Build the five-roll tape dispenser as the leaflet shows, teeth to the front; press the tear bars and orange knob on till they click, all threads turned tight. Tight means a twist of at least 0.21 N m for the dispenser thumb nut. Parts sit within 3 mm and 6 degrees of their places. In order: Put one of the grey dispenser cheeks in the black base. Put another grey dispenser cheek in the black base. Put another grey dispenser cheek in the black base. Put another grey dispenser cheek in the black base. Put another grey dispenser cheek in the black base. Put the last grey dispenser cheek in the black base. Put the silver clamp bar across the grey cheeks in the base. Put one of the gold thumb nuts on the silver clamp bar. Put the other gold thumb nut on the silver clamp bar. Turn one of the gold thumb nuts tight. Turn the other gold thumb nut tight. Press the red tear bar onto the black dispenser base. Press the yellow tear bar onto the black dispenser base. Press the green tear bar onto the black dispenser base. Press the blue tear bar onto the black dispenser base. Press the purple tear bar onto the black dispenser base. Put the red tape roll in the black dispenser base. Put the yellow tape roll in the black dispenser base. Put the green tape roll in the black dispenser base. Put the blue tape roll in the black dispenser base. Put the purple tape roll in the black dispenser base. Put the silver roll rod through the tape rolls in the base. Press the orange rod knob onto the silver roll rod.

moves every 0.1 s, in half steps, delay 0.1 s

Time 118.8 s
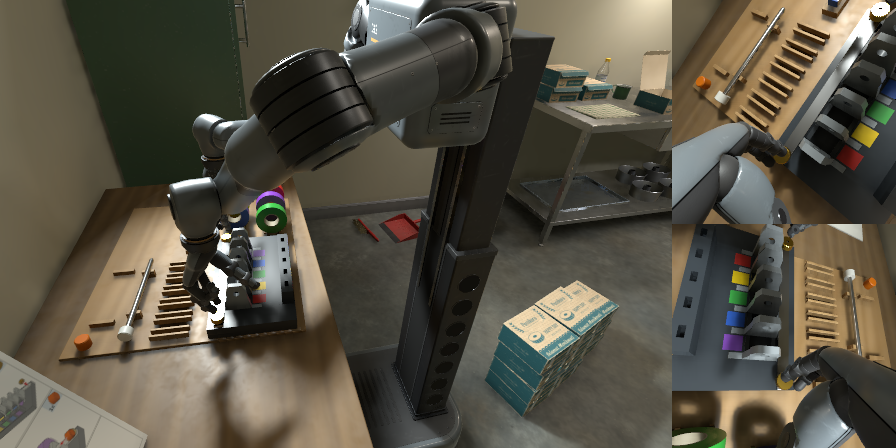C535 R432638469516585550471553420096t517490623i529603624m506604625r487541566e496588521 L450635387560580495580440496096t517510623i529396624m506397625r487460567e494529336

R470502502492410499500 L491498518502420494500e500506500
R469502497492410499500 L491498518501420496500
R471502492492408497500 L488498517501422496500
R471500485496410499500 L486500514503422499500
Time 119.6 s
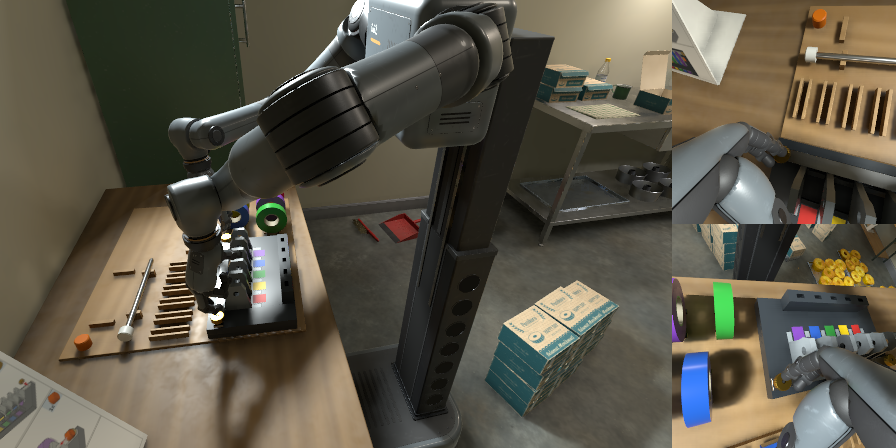C535 R418638464460589522576545454096t517490623i529604624m506604625r487541566e478576523 L444635396529576558532435569096t517510623i529396624m506397625r487460567e496532334

R496506469501410504500 L481510506496422501500
R503508469500408506500 L480512503494422500500
R508508473497412508500 L480512503494426498500e504538506
R509504480498434506500 L483508505496444499500e534590500
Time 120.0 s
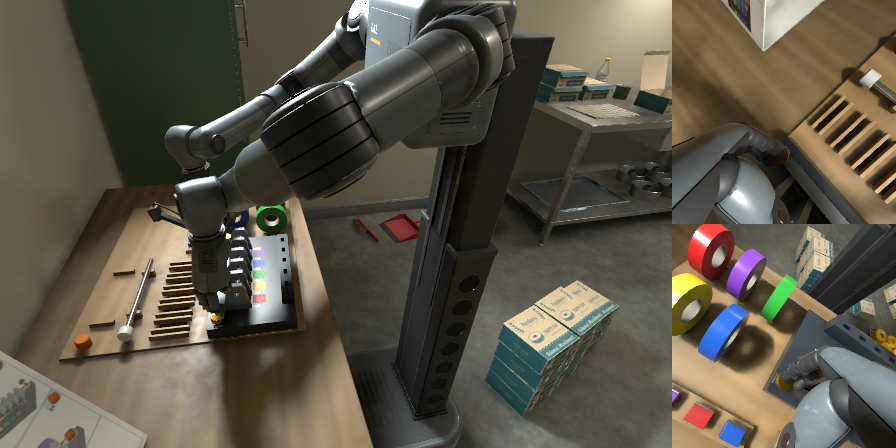C535 R417640457453588491587548513096t517490623i529604624m506604625r487541566e473572520 L438637397492578562487437577096t517510623i529396624m506397625r487460567e496536335

R509502488499458504500 L491506501496462499500e563632502
R507502492497470503500 L494504494496472499500e570634517
R507502492497472503500 L493504491496474501500e562620533
R507502492499470504500 L493506495497474501500e553604547
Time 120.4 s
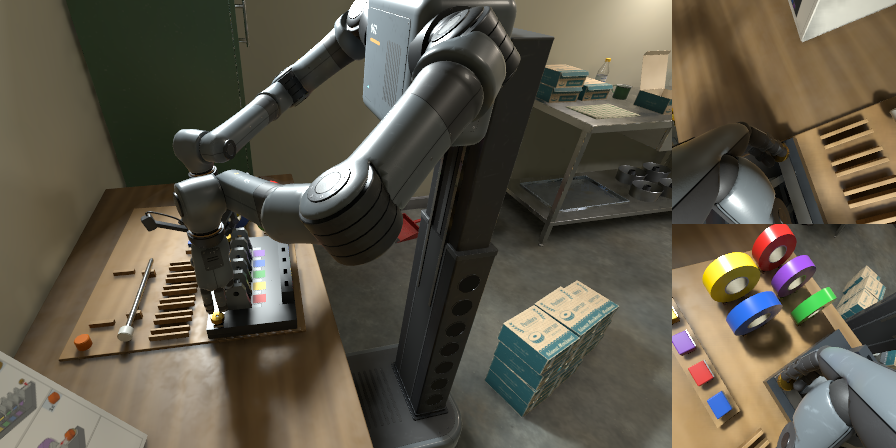C535 R418641453457586472574551543096t517490623i529604624m506604625r487541566e472570522 L435638397474580554462440570096t517510623i529396624m506397625r487460567e507559337

R504504495499472502500 L492508497498474499500e546588555
R503514497497482501500 L496516499498484499500e533564550
R500524500498500499500 L500524500498500499500e523542536
R491520512503544497500 L512518502503544503500e521516506
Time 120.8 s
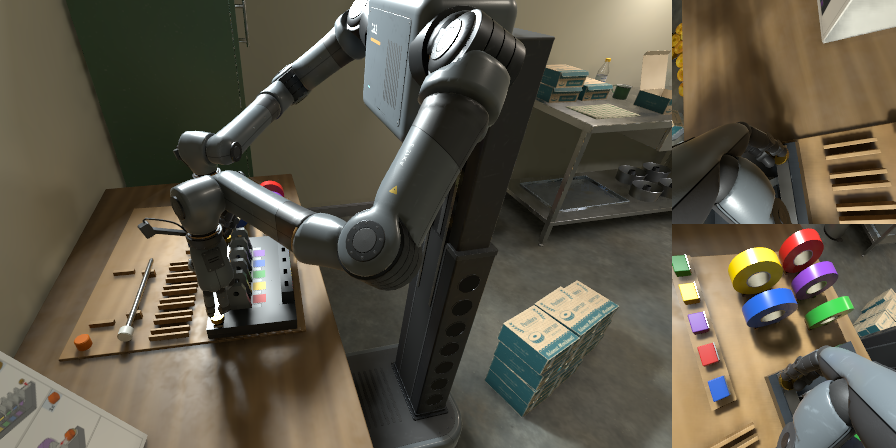C535 R420642451461585463564553556096t517490623i529604624m506604625r487541566e472569522 L433640396465581548450441563096t517510623i529396624m506397625r487460567e516578347

R483518524505590491500 L523512506509590505500m500498500e518490473
R482518532504614489500 L528512504512614502500m500498499e507472456
R487518536502620490500m500504500 L527512501513620498500m500497499e496464458
R497516537498620493500i500504499 L529512498511620498500i500496499m500496499e486462467
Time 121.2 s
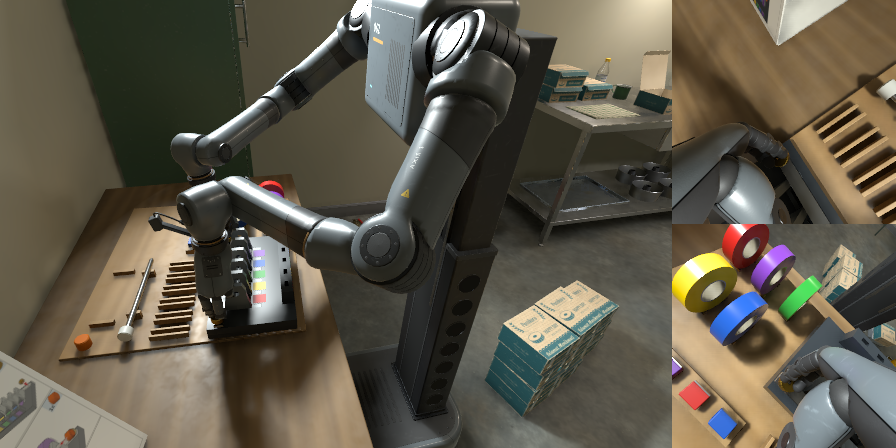C535 R417644458453588495588547507095t517490623i529601625m506601625r487541566e474574519 L440641396501579562499438579095t517510623i528400625m506398625r487460567e518575342

R507516539497620497500i500505499m500505500e545534516 L527512495508620496500
R517514534499622502500e556538520 L526512488505622498500i501495498m500496500
R526512529503622503500i501505498m500506500e563538521 L523514483503622499500i501494498
R533512520507620505500i501505498 L518514479502622501500m500496500
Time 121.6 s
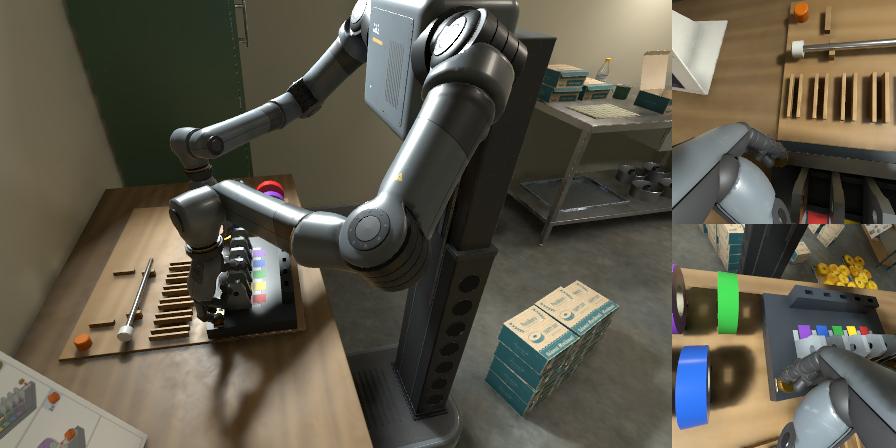C535 R420644466465590527569544442095t517490623i529601625m506601624r487541566e481579521 L446641394544578544554437557095t517510623i528399625m506397624r487460567e514568338

R536512513509620503500m500507500 L516514474501620503500i501493498
R537510503513622500500 L510516472502620505500i501493497
R536510494516620497500i500503499m500508500 L503516467504622508500i501494497m500495499
R533510484517620493500i500502499 L495518466505622508500
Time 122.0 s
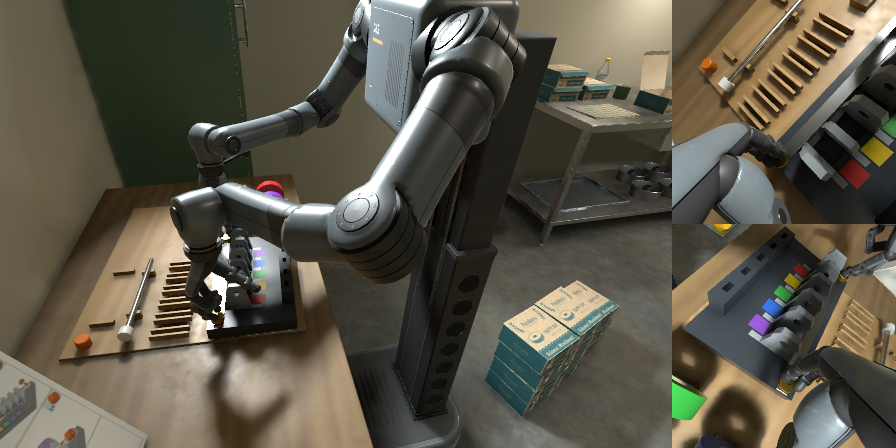C535 R429644470499588548498548412096t517490623i529602624m506602625r487541566e494586522 L450641386558581493581442495095t517510623i529399625m506398625r487460567e511562336

R529508479516620491500i500501499m500509499 L487516466508622507500m500493499e490468486
R522508474515620488500i500499500 L479516469509622503500i501493497
R517508472512620485500m500509499 L471516475510620502500i501492497m500492500
R511510470506620483500i500500501m500509499 L466516483508620501500m500491500
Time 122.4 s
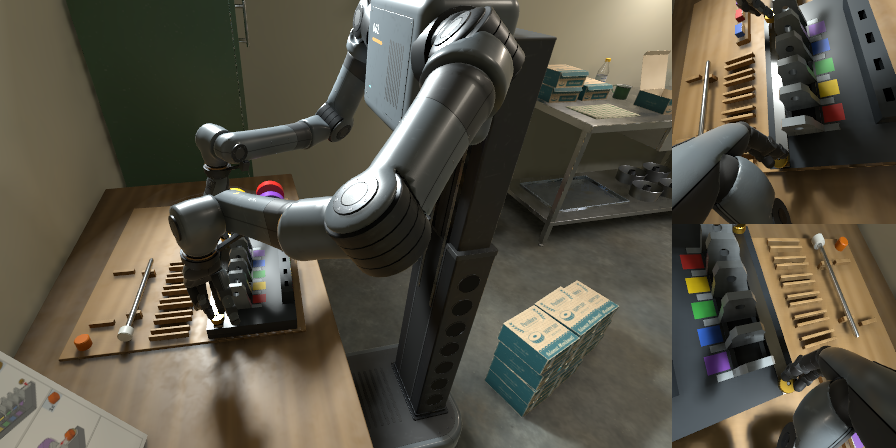C535 R436643465543583536435556449096t517490623i529602624m506603624r487541566e501593513 L446642378526587457549450429095t517510623i529399625m506399624r487460567e510556332

R506512470504620482500i500502500e511510459 L461516490506620500500i501492497
R502512471502620484500m500507500e502502490 L460516500503620497500i501492497m500489499
R498514471498618487500e503502503 L460514511501618498500m500488499
R491516473497618490500m500505501e511504500 L465514521498618499500
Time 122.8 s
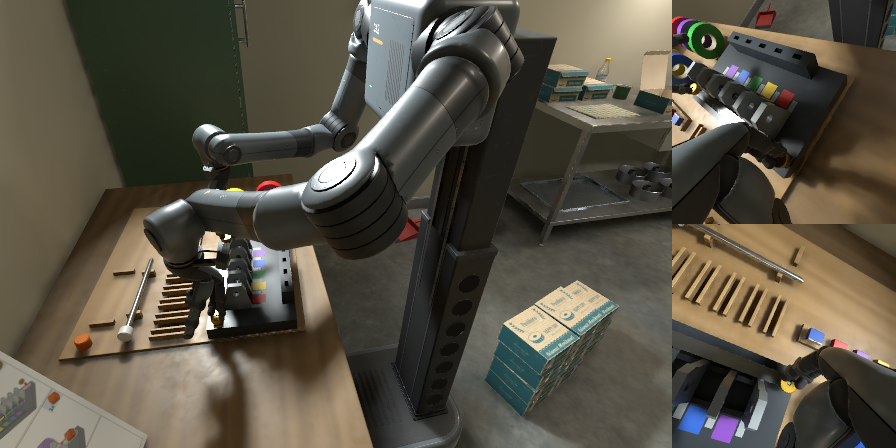C535 R438642456561579488423562518096t517490623i529603624m506606623r487541566e504595504 L437643376484590459475456414096t517510623i529396624m506400625r487460567e503552336

R488518474496620492500m500504501e513504498 L470512530495620502500m500487499
R485518476498620495500e510504497 L480512537494620506500m500486498
R480518478501618496500e503502491 L488512540495618509500
R476520483504620495500m500505501e492500487 L498512540498618512500i500498499m500486498
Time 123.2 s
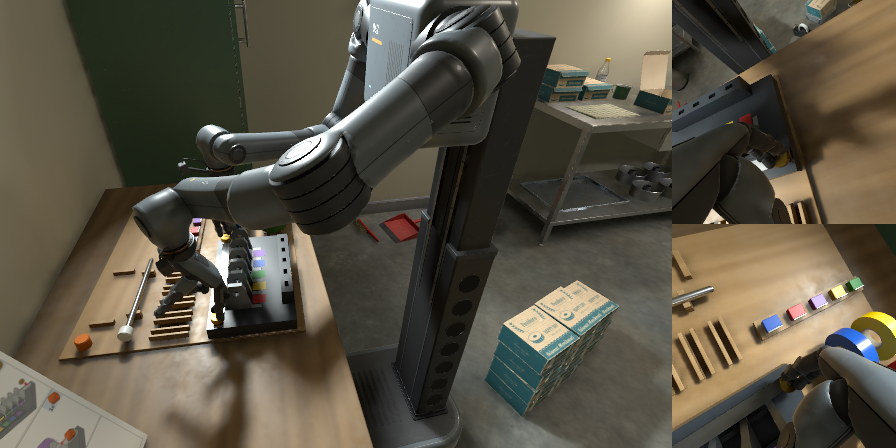C535 R433642451529579446464562570096t517490623i529603624m506605624r487541566e506596505 L429643383456588485418453466096t517510623i529394623m506399625r487460567e495551343

R473520486504614495500m500505501e482496485 L508510537502612513500m500486498e496478494
R483518489501576496500e488498487 L508512524501574509500i500499500m500486498e498482493
R493518489497530497500 Li500499500e498496499
Li500501500m500486497
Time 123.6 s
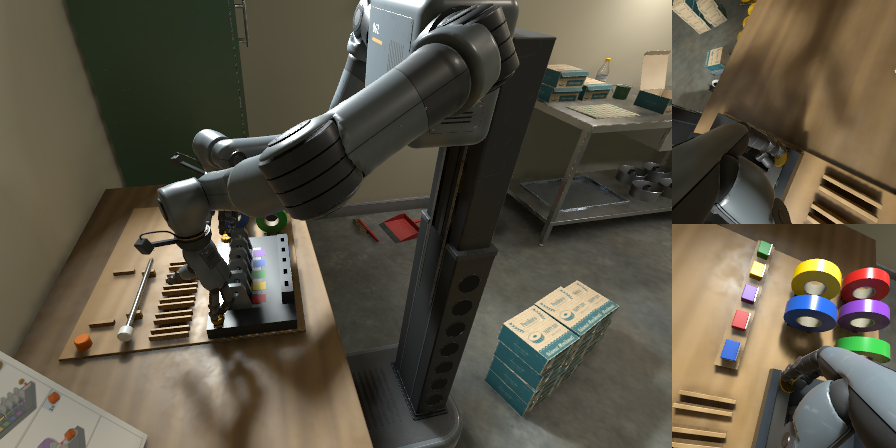C535 R426643449485583446523556579096t517490623i529603624m506605625r487541566e502595502 L429642391451585520420447530096t517510623i529394623m506397625r487460567e493546343

L503516499504500501500
Li500502501
Rm500506500 L503514499502500501500
Lm500486498
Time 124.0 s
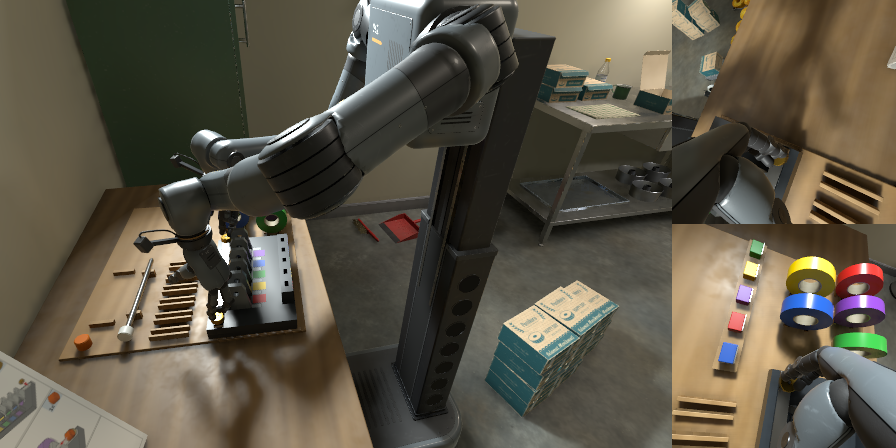C535 R426643449485583446525556579096t517490623i529603624m506604625r487541566e502595502 L429642392452585521421447531096t517510623i529397625m506396624r487460567e493546343

R503516492
R500504494 L503504499
R499492496494498500500 L503492499502494501500
R511490498489460500500 L499494485501456496500m500488498
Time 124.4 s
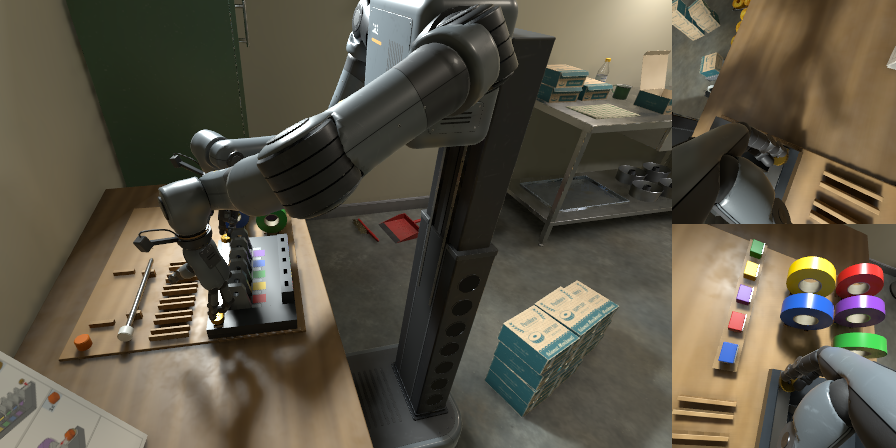C535 R426643449485583446525556579096t517490623i529603624m506605625r487541566e502595502 L429642392452585521421447532096t517510623i529396624m506394624r487460567e493546343

R525492503487412502500m500502499 L494500468498410493500m500494499
R531494509487388500500m500496499e482478572 L498502463499388491500m500499500
R529498515490384498500m500495500e468470569 L505504463502384490500m500503501e511508493
R524500517492382497500 L514504462503382492500m500509502e519506482
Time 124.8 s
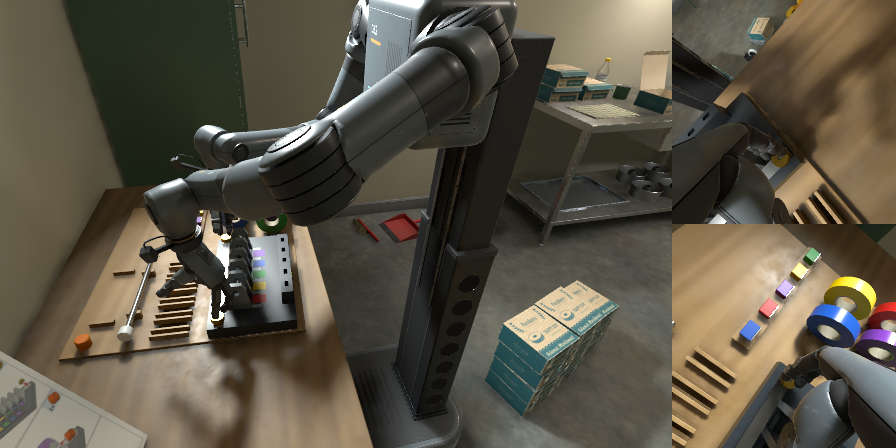C535 R431641449517579440482562576096t517490623i529603624m506608624r487541566e500593512 L429641385452587494414452484096t517510623i529396624m506384623r487460567e494548342

R521500518497382497500 L521502465503382497500m500510501e530504470
R518498521500382500500 L532502471500382500500m500508501e536500464
R514500526501382503500 L537500479497382501500
R508500531500384506500 L541498493496384501500
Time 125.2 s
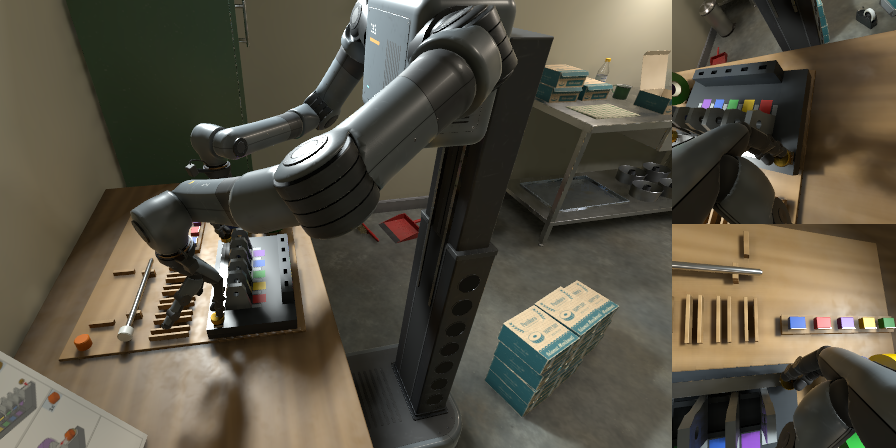C535 R437640454559576474431564533096t517490623i529603624m506604625r487541566e491585522 L434642377476589462457455422096t517510623i529396624m506394624r487460567e499549337

R503502533499384508500 L539496504494384500500
R497504533497382509500 L538498514490382498500
R490504533494382511500 L534498519489382496500
R483504530490382511500 L527496527490382492500
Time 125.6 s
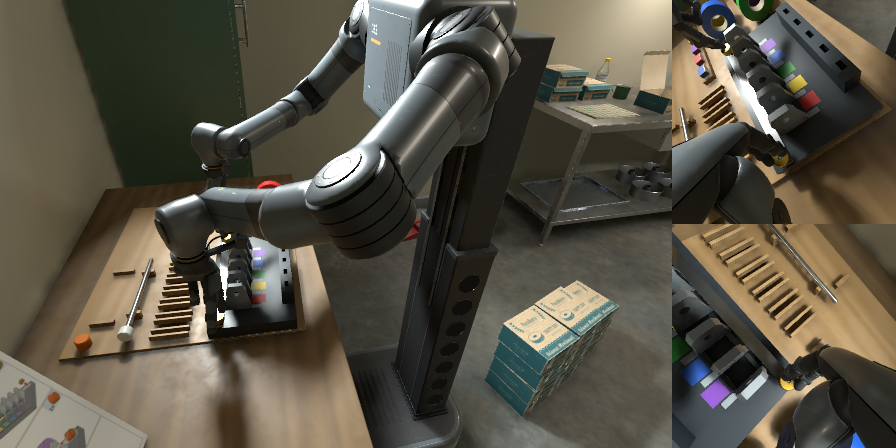C535 R437641463553580527428560466096t517490623i529603624m506604625r487541566e484577529 L444641377516587453532451419096t517510623i529396624m506396625r487460567e507551331

R475506527488382509500 L521496531491380488500e503522510
R469504521487384506500 L513496534494382487500e497522514
R465504515489384502500 L503496533496382488500e499524515
R461504503489382500500 L497498533498382489500e503528514
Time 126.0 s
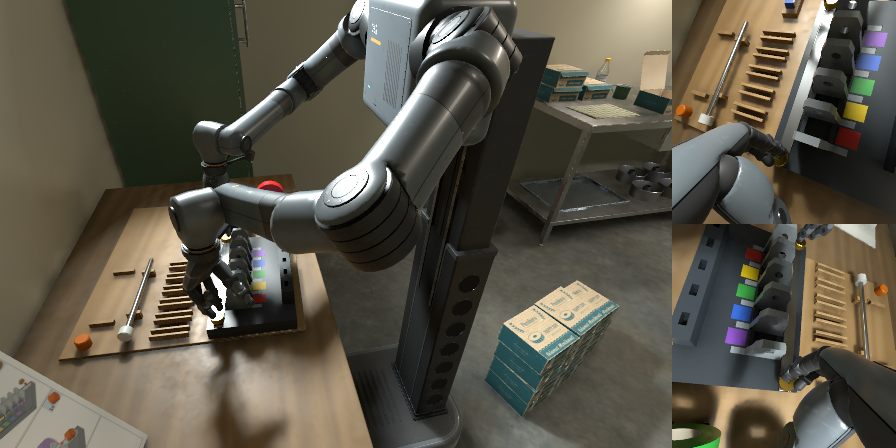C535 R430641469511586550479551417096t517490623i529603624m506604625r487541566e480569535 L450640384554582481578443475096t517510623i529396624m506396625r487460567e509556333

R460504494490382498500 L492500529502382490500e509528512
R464502483494382498500 L486500527503382492500e514528509
R468500476496382499500 L481498523504382495500e519528507
R476500468500382500500 L478500520501382498500
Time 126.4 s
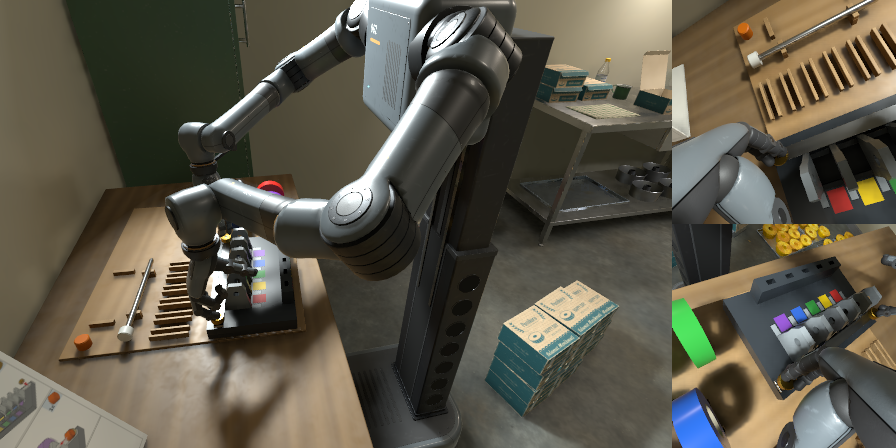C535 R421642468471589535553546428096t517490623i529603624m506604625r487541566e472563531 L448639392554577534565436542096t517510623i529396624m506396625r487460567e511561335

R483498464501382503500 L476500515498382499500
R495498462501382504500 L473500511495382502500
R504496461499382508500 L470502506493382502500e510534525
R513496464498384512500 L470504500490382498500e499534532
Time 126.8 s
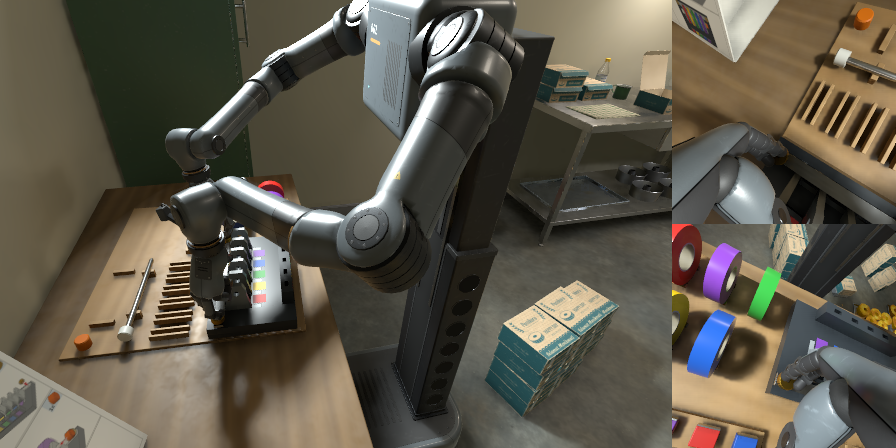C535 R416642458453588500588547496096t517490623i529603624m506604625r487541566e465560523 L441639397508577563508436577096t517510623i529396624m506396625r487460567e516569338

R517498470496388511500 L470504495489388496500e502550554
R513510481495426507500 L480514497492428497500e509554557
R504520495497478501500 L494524500498478499500e515538540
R494520511501540496500 L512518502504538501500
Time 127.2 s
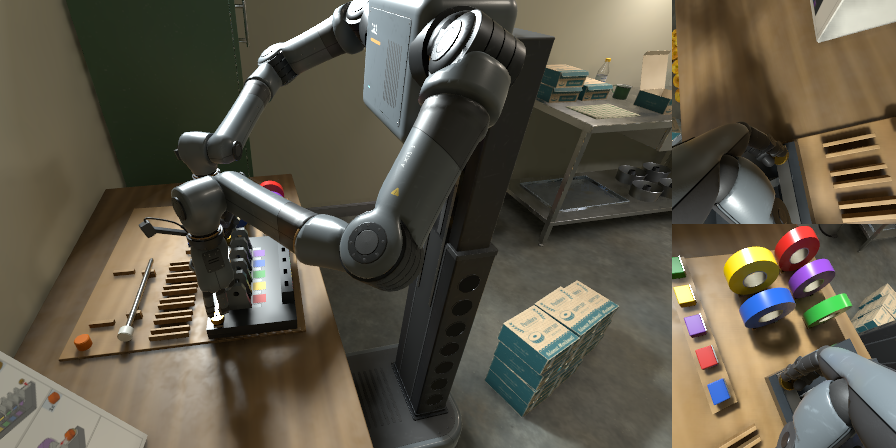C535 R419642451461584464564553555096t517490623i529603624m506604625r487541566e463557523 L433641396466581548451441564096t517510623i529396624m506396625r487460567e517579348

R484518522505592491500 L523512506509590503500
R483518530504616489500i500503499 L528512504512614502500
R487516536502620490500i500504499m500504500 L528512499513620500500
R496516539498622493500i501505499 L527512495511622498500m500497499e487460466
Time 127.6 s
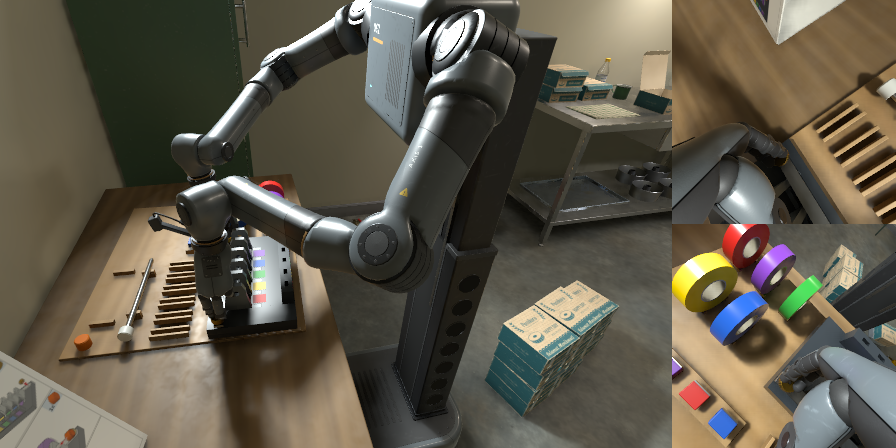C535 R417643456453588489586548516095t517490623i528600625m506601625r487541566e464560521 L439641397494579561490439578096t517510623i529398625m506398625r487460567e518576344

R505514540497622497500m500505500 L526512492508622496500e480460474
R517514536500622500500i500505498m500505500 L524512487505622498500i500496499m500496499e477466481
R524512532503622503500m500506500 L523514483504622499500e479470486
R530512524505622504500 L519514477502622501500i501495498e483470488
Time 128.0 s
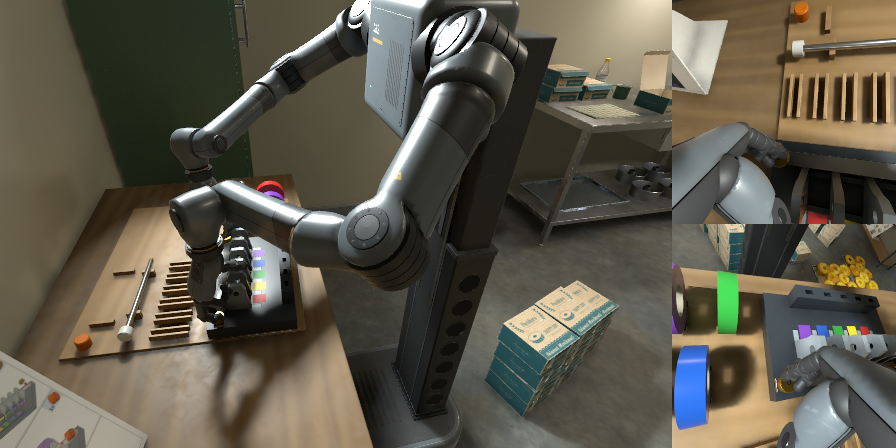C535 R419644465465590527569544442096t517490623i529604624m506602624r487541566e470564528 L446641394544578544553438557095t517510623i528399625m506397624r487460567e514568338

R534510517509622503500i500501500 L516514474501622504500i501494498m500496500e485472488
R536510507513622500500m500507500 L510514472502622507500i501493498e490472486
R535508498516622497500m500508500 L503516467504622508500i501492497m500495500
R532508488517622493500 L495516466506622506500i501492497
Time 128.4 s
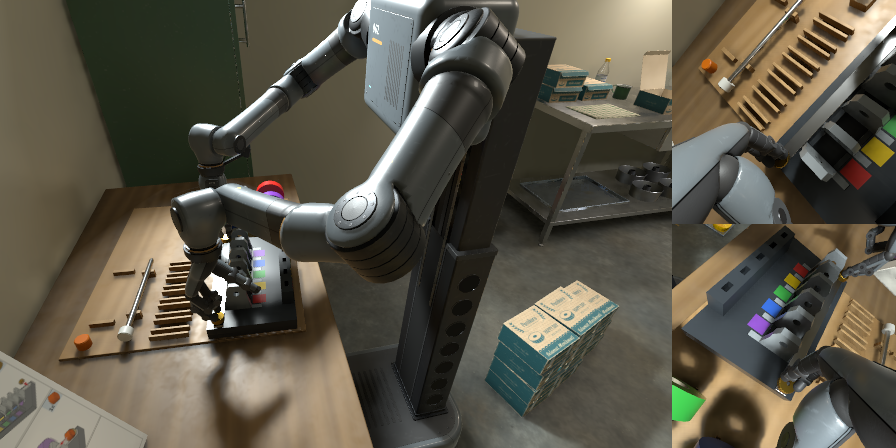C535 R428644469498588548498548412096t517490623i529603625m506602625r487541566e479568534 L449641386557582493582442494095t517510623i528400625m506398625r487460567e511562335

R530510481516620491500 L489516466506622506500i501491497m500494500
R523510477513620488500m500508499 L481518470509620505500
R517510472510620484500 L473518475510620502500i501492497m500493499
R509510469506622483500m500508499 L466518483509622499500
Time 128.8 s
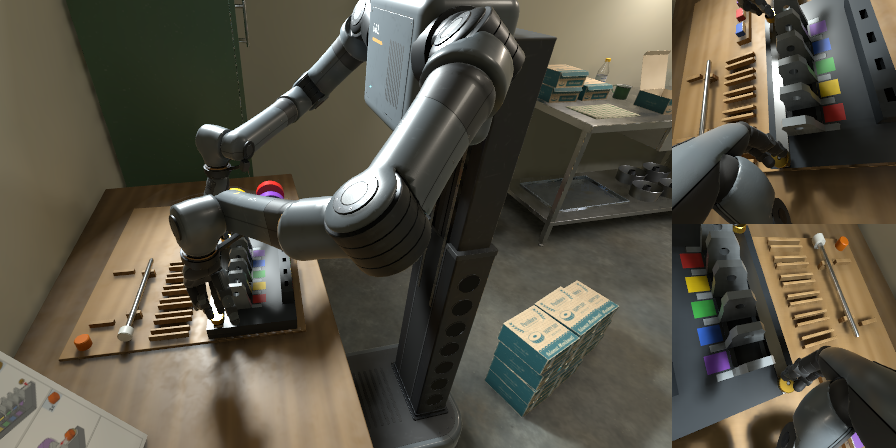C535 R436643465542583536434556449096t517490623i529604624m506603625r487541566e485576530 L446642378526587458550451429096t517510623i529397625m506398625r487460567e510556332

R505510470504620482500m500508499 L460518492507622498500m500492499
R498510470501620485500e529536466 L461516503503620497500m500490499
R494512470498620489500 L462514512501620498500m500489499
R491514473496620492500 L465514519497620501500m500488499e454492539
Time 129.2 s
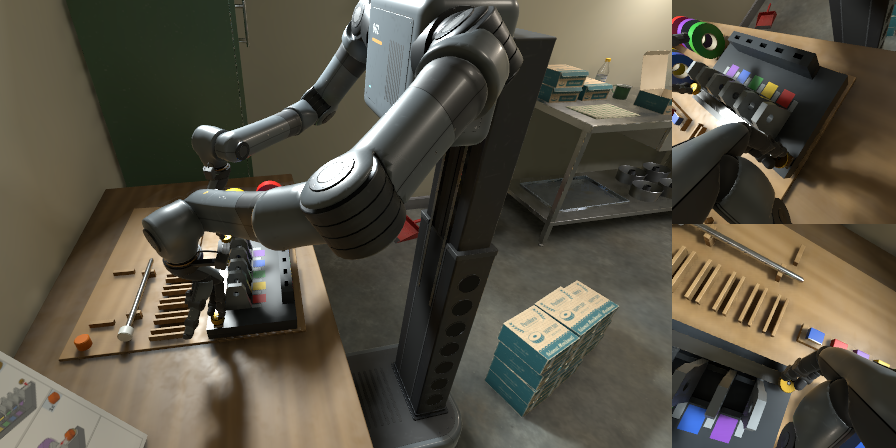C535 R437642456560579488423562518096t517490623i529604624m506605624r487541566e490584523 L436643377485590459475456414096t517510623i529396624m506400625r487460567e503553336

R485514476498620495500 L471512528497620503500e459490536
R480516478499620496500 L479512535496620505500m500487498e468492531
R477516481501620496500m500505500 L488510538495618509500m500487498
R474518484503620497500m500504501 L499510538498618512500i500496498m500486498
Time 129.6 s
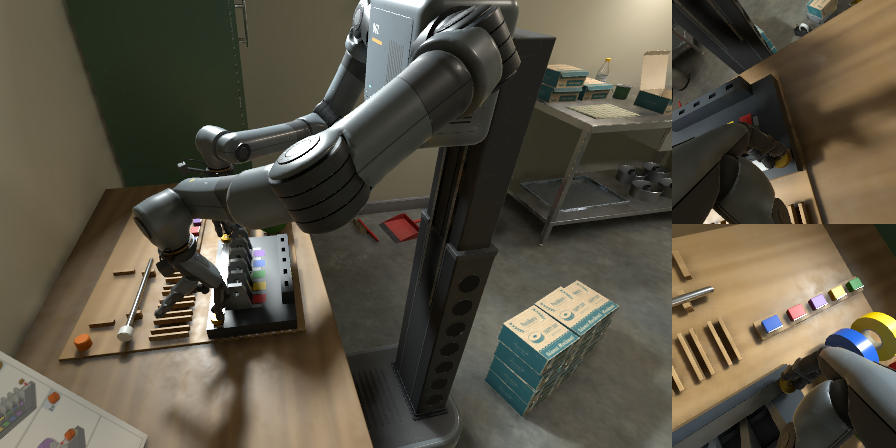C535 R432642451529579446465561571096t517490623i529604624m506606624r487541566e499592514 L429643383456589486418454465096t517510623i529395624m506399625r487460567e495550343

R471518487505614498500 L506510536502614513500e496480494
R480518491503576497500m500503501 L506512524501574509500i500497499m500486498e495482496
L504514508501528504500i500498499e499492497
R497516497494508498500m500502501 L500514500501506503500
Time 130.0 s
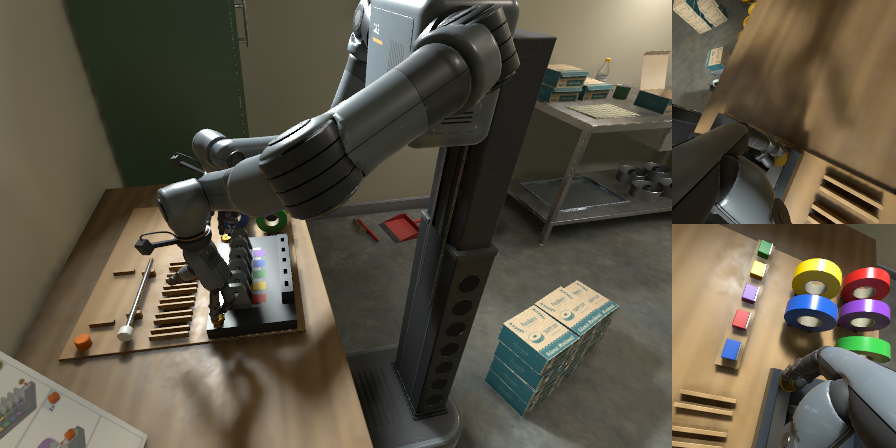C535 R426643449486583446523556579096t517490623i529604624m506607624r487541566e503596500 L430642391451585520420447529096t517510623i529394623m506397624r487460567e492546343

Rm500502501 Li500501500
Rm500502501 L501514498
R498504493m500502501 L501504498i500503501
R500494494494496500500 L501494496502496501500i500504502
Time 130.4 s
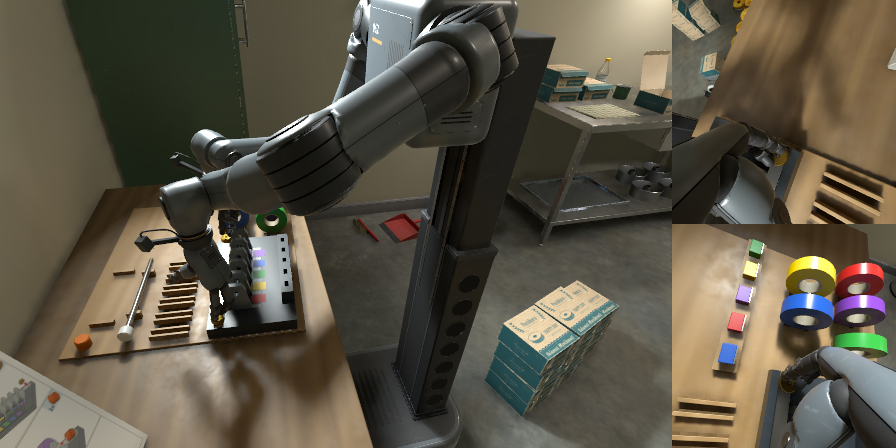C535 R426643449485583446525556579096t517490623i529604624m506605625r487541566e503596500 L430642392452585521421447532096t517510623i529392622m506396625r487460567e492546343

R512492496491458501500e500496536 L497494484501456496500
R525494503487414502500m500498500e493488566 L494498470501410492500
R532496512487390500500m500497499e482480572 L498502465501388492500m500499500
R531496515491384497500e472474566 L505504463501384492500m500506501
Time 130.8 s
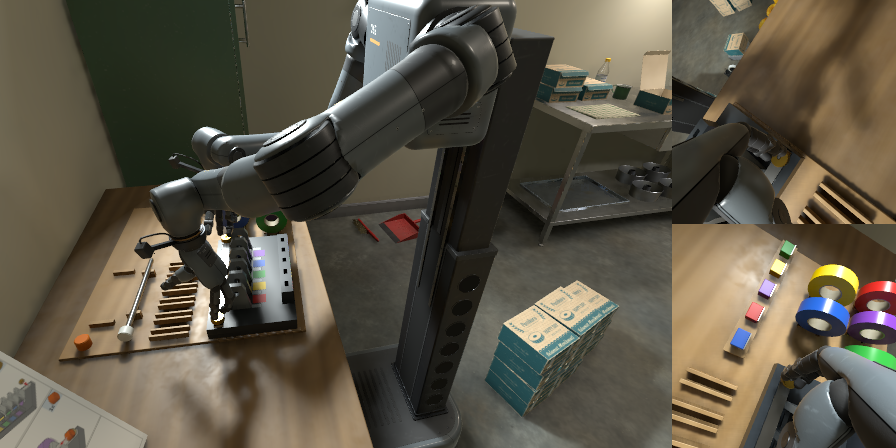C535 R428641448504580440499560580096t517490623i529604624m506607625r487541566e502595507 L429641388450587505413450503096t517510623i529396624m506385623r487460567e493546343

R525498518492382497500 L514504462503382492500m500510502
R518500519496382499500 L522502463502382494500m500509501
R515500523500382500500 L530500470501384498500e536500464
R514500526501382503500 L537500479497384501500e539498463
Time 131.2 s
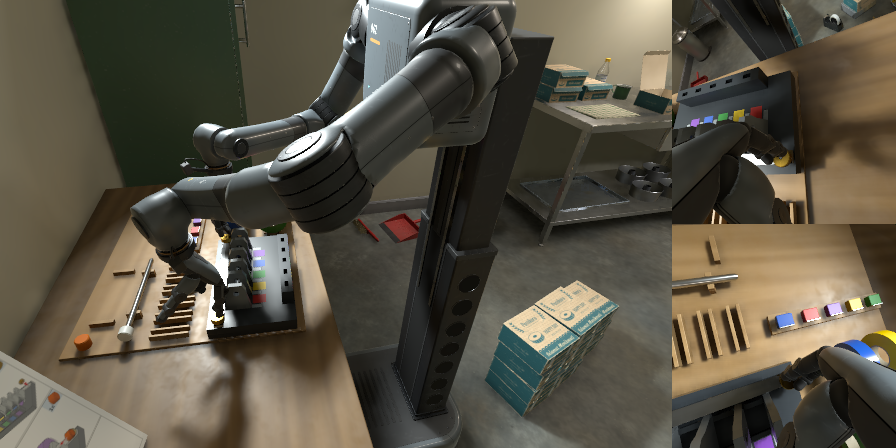C535 R436641453552576462440564548096t517490623i529604624m506604624r487541566e495588519 L432642379469589468441455433096t517510623i529396624m506393624r487460567e497549339

R510500531500382506500 L541500493495382502500m500501500e539502467
R503502533499382508500 L541498504493382502500
R497504533497384509500 L538496514491382497500
R490504533494384511500 L534496519489382494500
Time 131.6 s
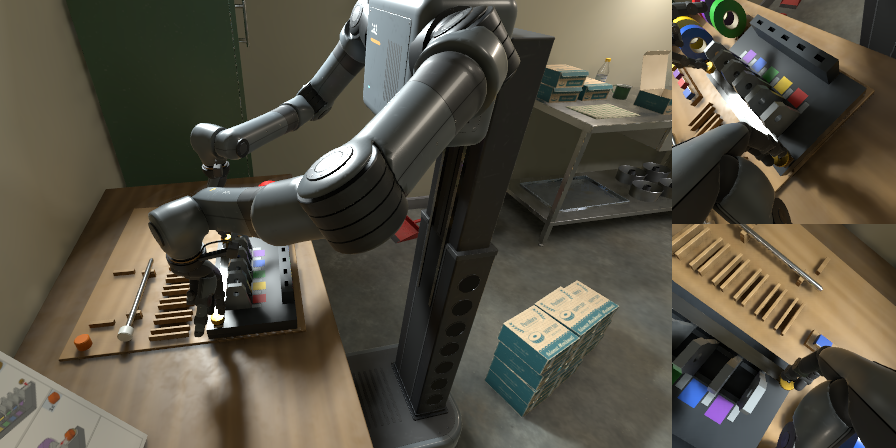C535 R438641461559579515423561483096t517490623i529604624m506604624r487541566e486580527 L441641376505588453514453413096t517510623i529396624m506395624r487460567e506549332

R481504529492382510500 L527496527490382492500
R476504525488382509500 L521496531491382490500
R469506521487382506500 L511498534494382487500e497522514
R465504515486382503500 L504498536496382488500
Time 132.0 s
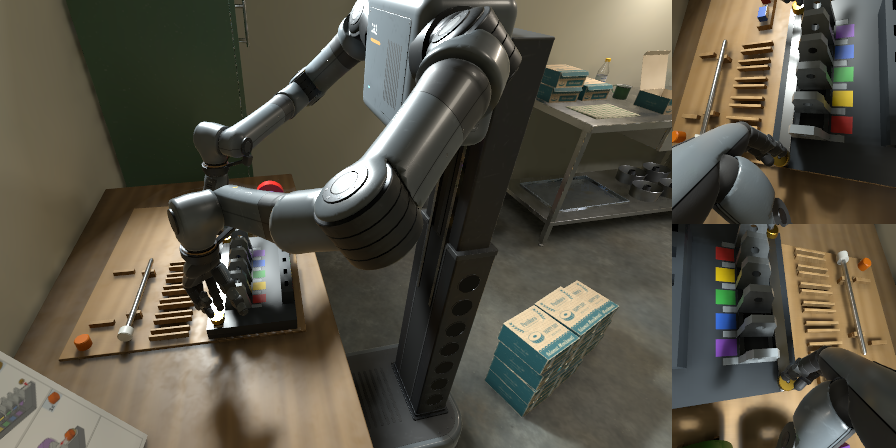C535 R432642469516585550470553420096t517490623i529604624m506604624r487541566e481570534 L449640383551583476575444466096t517510623i529396624m506396624r487460567e509555333

R460504505489384500500 L497496533498382489500
R460504494492384497500 L492498529502382490500
R464502483494382498500 L484500526503382492500e514526507
R469500474496382499500 L482500521504382495500e518524504
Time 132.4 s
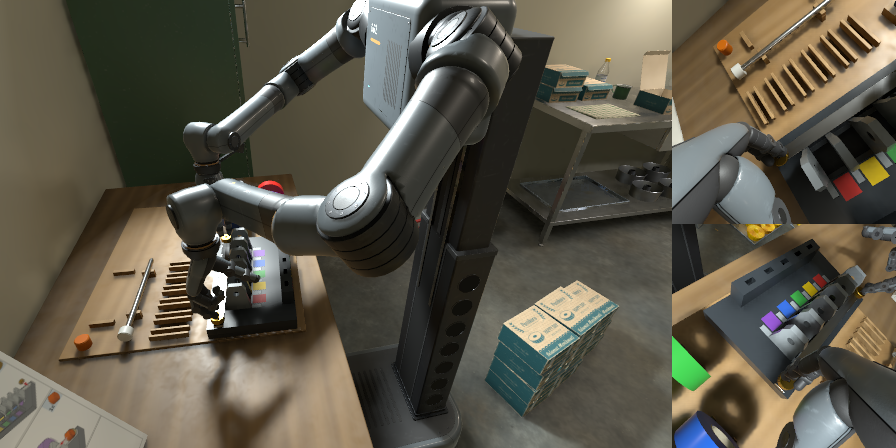C535 R423643469479588542535547419096t517490623i529604624m506604624r487541566e475565533 L449639391559578521573437527096t517510623i529396624m506396624r487460567e510560335

R476498468498382499500 L478498520503382499500e521528506
R483498464501382503500 L477500517498382499500e522532510
R495498462502382507500 L473502511496382501500e517534517
R504496461499382508500 L470502506493382502500e510536525
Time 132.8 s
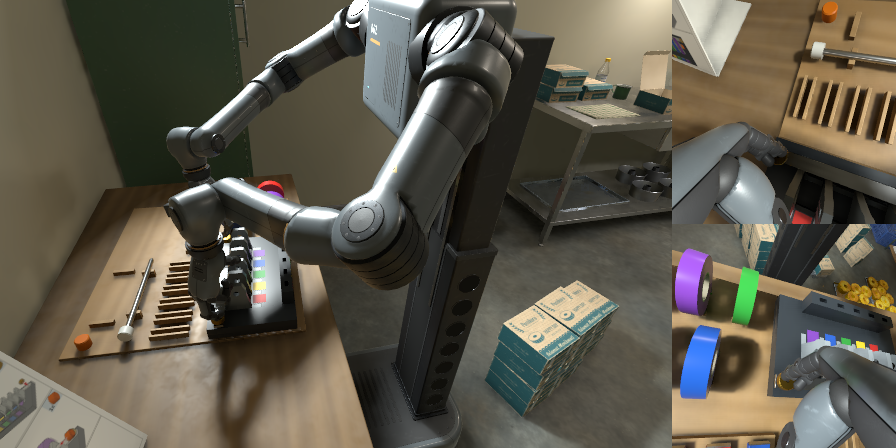C535 R416642461455589510586546476096t517490623i529604624m506604624r487541566e467561525 L443639396522576561524435572096t517510623i529396624m506396624r487460567e514566336

R511494464498382510500 L470502500490384498500e502538535
R517498470496388511500 L470504495489388496500e502550552
R513510481495428507500 L481514495492426497500e508550554
R504520495499478502500 L496524501498476499500e515540540
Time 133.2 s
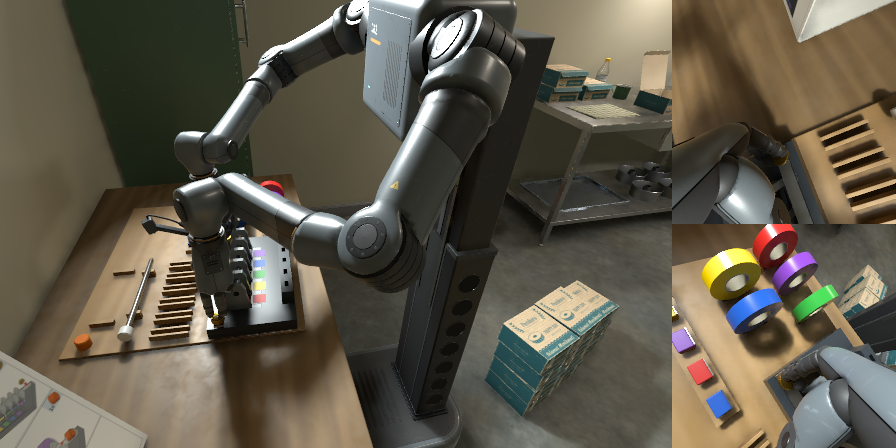C535 R419642451458585469570552548096t517490623i529604624m506604624r487541566e464557523 L434640396471580552459440568096t517510623i529396624m506396624r487460567e516575344

R492518510501540496500 L510518502504540501500e519516507
R483518524503590491500 L523512506509590503500e516490474
R482518532502616488500 L528512504512614502500e507472458
R489518536502622490500 L530512500513620500500e496464458
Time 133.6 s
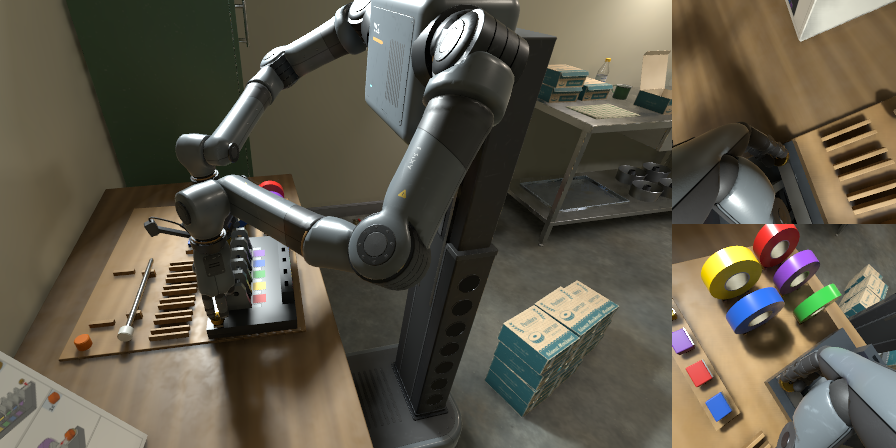C535 R418643454455586478579550534096t517490623i529602625m506602624r487541566e464559521 L437641396481580557473440575096t517510623i529398625m506397624r487460567e518578346

R499516538498622493500m500503500 L527512495511622498500
R507514539497620497500i500504499m500504501 L526512492508622496500i500496499m500498501
R517514534500622500500 L526512488505622498500
R523512530503622503500i501505498m500505501 L523512483504622499500i501495498m500497500
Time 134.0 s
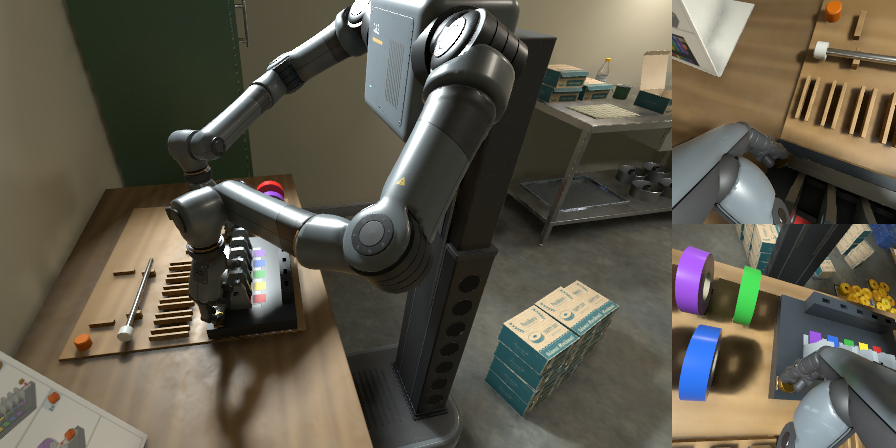C535 R418644464459590518579544459095t517490623i529601625m506602624r487541566e468563525 L445641395534578553540437567095t517510623i528399625m506397625r487460567e515570339

R530512524505622504500 L519514477502622501500i501495498
R534512519509622503500i500502499m500506500 L516514474501622504500i501494498m500496500e484468486
R535510508515622501500i500501500m500507500 L510514472502622507500m500495500e487466483
R534510500516622497500 L505516468504622508500i501493498m500494500
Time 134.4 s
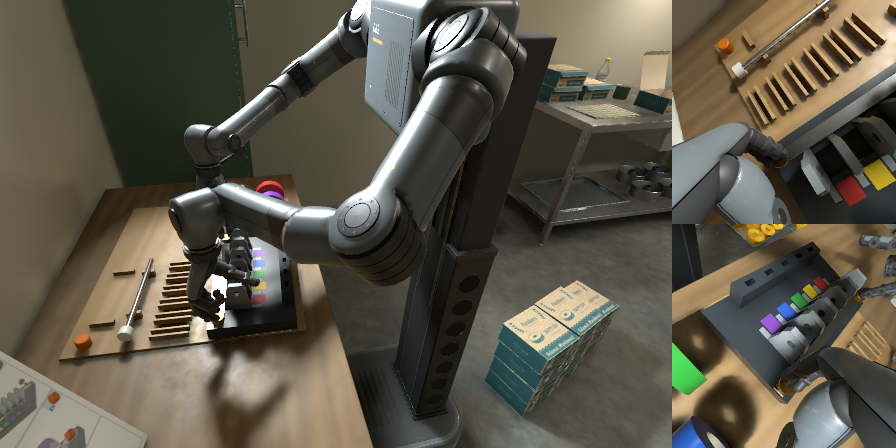C535 R426644469488589545518546413096t517490623i529602625m506602625r487541566e477567533 L449641388559580507580441512095t517510623i529399625m506399625r487460567e512564336

R531510490517622495500m500506500 L495516466506620506500i501493497m500494499
R529508485516622491500m500507500 L489518466506622506500m500493499
R523508478514622486500 L479518469509622505500i501493498m500492499
R518510475512620483500 L472516473509620503500i501492497m500491499
